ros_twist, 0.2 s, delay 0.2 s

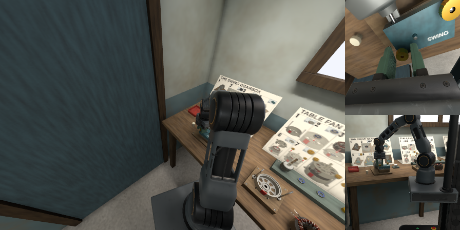R 420 -183 91, 0 -1 -100, -100 -8 0, 29. Base. Camera 19 141 650, 70 -22 -68, -30 -95 0

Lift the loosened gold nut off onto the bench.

twist: {linear: {x: 0.000, y: 0.000, z: 0.000}, angular: {x: 0.00, y: 0.00, z: 0.00}}
gripper: {position: 0.000}
cmd_vel: {linear: {x: 0.000, y: 0.000}, angular: {z: 0.00}}
